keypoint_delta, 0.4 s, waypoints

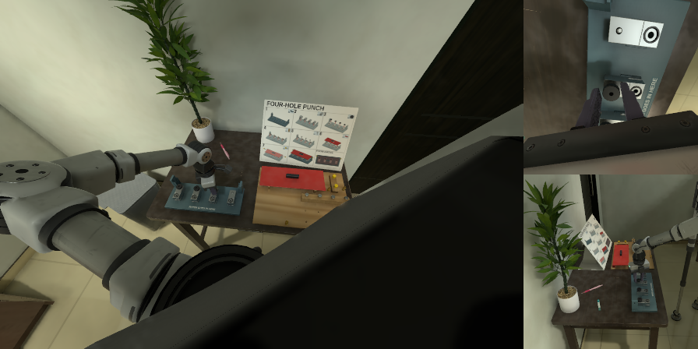R -209 643 408, 0 100 0, 24 0 -97, 31. Camera 702, 0 80 60, 100 0 0

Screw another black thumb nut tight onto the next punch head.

R500500500492500482508500518
